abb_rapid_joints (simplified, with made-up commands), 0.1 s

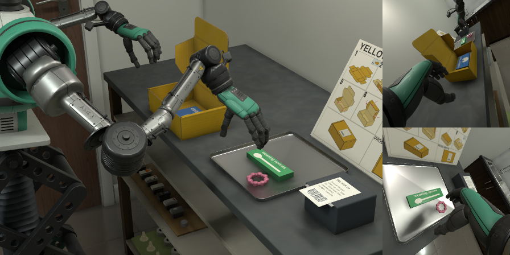R joints 38 54 -25 111 29 -104 72, 504 -366 930, -5 2 -100, 64 -77 -5, 90, tips 15 -6 124, 21 99 125, 4 99 125, -13 99 122, -28 99 105. L joints 15 59 -7 111 104 -58 -49, 474 214 946, 19 -36 -91, -42 81 -40, 55, tips 15 -12 125, 21 -82 126, 4 -82 125, -12 -83 122, -27 -84 109. Torso joints 250. Base. Camera -211 -1598 1679, 38 81 -45, 90 -44 -3
T_ROB_R: MoveAbsJ [38.2,54.1,-24.9,110.8,29.4,-104.4,72.1], v10, fine, tool0;
T_ROB_R: g_MoveTo 89.8;
T_ROB_R: Set_thumb [15.2,-5.8,124.5];
T_ROB_R: Set_index [20.7,98.9,125.4];
T_ROB_R: Set_middle [4.1,99.2,125.3];
T_ROB_R: Set_ring [-12.6,99.3,121.5];
T_ROB_R: Set_little [-27.9,99.2,105.0];
T_ROB_L: MoveAbsJ [15.4,58.7,-6.6,110.6,104.0,-58.0,-48.9], v10, fine, tool0;
T_ROB_L: g_MoveTo 55.3;
T_ROB_L: Set_thumb [15.4,-11.6,124.7];
T_ROB_L: Set_index [21.3,-82.1,125.5];
T_ROB_L: Set_middle [3.9,-81.7,125.4];
T_ROB_L: Set_ring [-12.2,-82.5,121.6];
T_ROB_L: Set_little [-27.3,-84.2,109.1];
Set_torso [250.3];
Set_base [0.0,0.0,0.0];

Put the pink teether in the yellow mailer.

T_ROB_R: MoveAbsJ [38.4,52.8,-25.1,104.7,23.6,-104.5,78.5], v300, fine, tool0;
T_ROB_R: Set_thumb [15.2,-5.7,124.5];
T_ROB_R: Set_middle [4.1,100.0,125.2];
T_ROB_R: Set_ring [-12.6,100.1,121.5];
T_ROB_R: Set_little [-27.8,99.5,105.4];
T_ROB_L: MoveAbsJ [15.5,58.7,-6.6,110.6,104.0,-58.0,-48.8], v10, fine, tool0;
T_ROB_L: Set_index [21.4,-82.6,125.8];
T_ROB_L: Set_ring [-12.1,-82.7,121.6];
T_ROB_L: Set_little [-27.4,-84.0,109.0];
Set_base [0.1,-0.1,0.0];
